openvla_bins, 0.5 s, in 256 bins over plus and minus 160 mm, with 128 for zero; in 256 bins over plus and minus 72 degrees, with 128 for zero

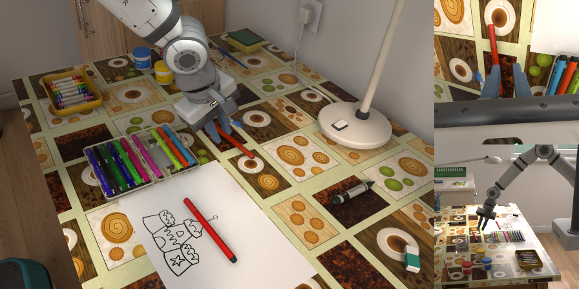R 7 -25 745, 26 57 78, -74 63 -22, 18. Camera 1263, 3 -76 -64

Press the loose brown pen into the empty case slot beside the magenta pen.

129 117 144 128 128 127 42
